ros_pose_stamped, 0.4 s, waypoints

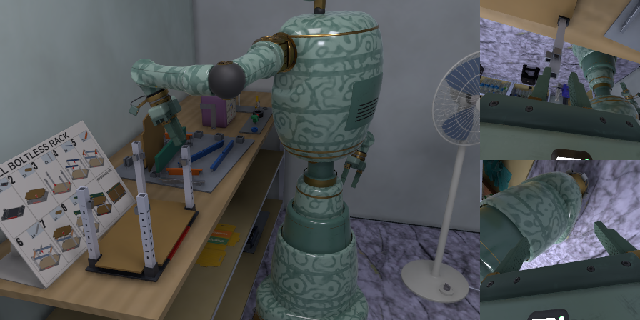R 77 -342 599, 0 49 -87, 1 -87 -49, 110. L 144 534 1063, -34 -21 -92, 53 -85 0, 31. Base. Camera -865 1270 1566, 65 -63 -42, -70 -71 -2
right_pose: {position: {x: 0.0769, y: -0.3421, z: 0.5993}, orientation: {x: -0.967, y: -0.004, z: 0.001, w: 0.256}}
right_gripper: {position: 0.1100}
left_pose: {position: {x: 0.1436, y: 0.5340, z: 1.0634}, orientation: {x: 0.940, y: 0.272, z: -0.198, w: 0.055}}
left_gripper: {position: 0.0305}
base: {forward: 0.0000, left: 0.0000, turn_left: 0.000}

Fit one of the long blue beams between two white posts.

right_pose: {position: {x: 0.0771, y: -0.3421, z: 0.5993}, orientation: {x: -0.967, y: -0.004, z: 0.002, w: 0.255}}
left_pose: {position: {x: 0.2625, y: 0.4375, z: 1.0148}, orientation: {x: 0.877, y: 0.460, z: -0.137, w: 0.038}}
